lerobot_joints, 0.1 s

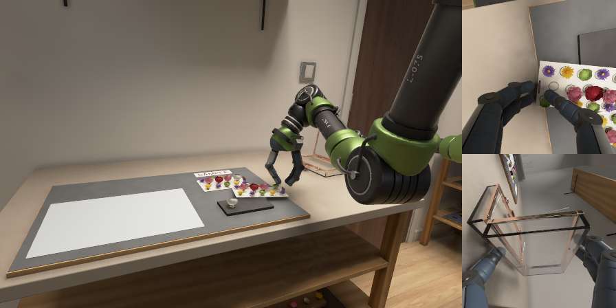R joints 19 21 61 57 -84 -91, 648 -174 79, 41 91 11, 2 -13 99, 104, tips 0 -61 146, 12 60 147, -12 60 147. L joints -13 9 103 -43 -112 -108, 489 196 54, -11 2 -99, 21 98 -1, 15, tips 0 16 145, 12 -16 147, -12 -16 147. Torso joints 627. Base. Camera -140 607 337, 90 -35 -28, -35 -94 4
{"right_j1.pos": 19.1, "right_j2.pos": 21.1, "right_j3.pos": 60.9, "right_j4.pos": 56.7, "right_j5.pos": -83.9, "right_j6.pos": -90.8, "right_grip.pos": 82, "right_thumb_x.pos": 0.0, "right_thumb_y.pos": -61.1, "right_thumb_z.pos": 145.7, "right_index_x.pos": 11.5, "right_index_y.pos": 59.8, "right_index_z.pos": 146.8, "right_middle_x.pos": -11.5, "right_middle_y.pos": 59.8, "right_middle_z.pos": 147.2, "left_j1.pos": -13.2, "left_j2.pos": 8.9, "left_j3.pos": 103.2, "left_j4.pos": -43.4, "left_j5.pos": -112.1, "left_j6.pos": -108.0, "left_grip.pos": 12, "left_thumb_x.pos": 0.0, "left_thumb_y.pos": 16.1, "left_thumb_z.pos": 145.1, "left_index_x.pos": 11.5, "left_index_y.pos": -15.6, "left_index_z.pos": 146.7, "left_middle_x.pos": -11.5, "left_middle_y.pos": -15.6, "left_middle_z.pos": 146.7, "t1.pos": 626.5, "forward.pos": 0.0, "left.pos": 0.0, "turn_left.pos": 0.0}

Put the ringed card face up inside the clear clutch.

{"right_j1.pos": 19.1, "right_j2.pos": 21.1, "right_j3.pos": 60.9, "right_j4.pos": 56.7, "right_j5.pos": -83.9, "right_j6.pos": -90.9, "right_grip.pos": 71, "right_thumb_x.pos": 0.0, "right_thumb_y.pos": -49.0, "right_thumb_z.pos": 147.3, "right_index_x.pos": 11.5, "right_index_y.pos": 50.0, "right_index_z.pos": 148.1, "right_middle_x.pos": -11.5, "right_middle_y.pos": 49.0, "right_middle_z.pos": 148.7, "left_j1.pos": -13.3, "left_j2.pos": 8.1, "left_j3.pos": 101.4, "left_j4.pos": -42.9, "left_j5.pos": -110.5, "left_j6.pos": -106.2, "left_grip.pos": 11, "left_thumb_x.pos": 0.0, "left_thumb_y.pos": 16.2, "left_thumb_z.pos": 145.1, "left_index_x.pos": 11.5, "left_index_y.pos": -15.1, "left_index_z.pos": 146.8, "left_middle_x.pos": -11.5, "left_middle_y.pos": -15.3, "left_middle_z.pos": 147.1, "t1.pos": 626.5, "forward.pos": 0.0, "left.pos": 0.0, "turn_left.pos": 0.0}
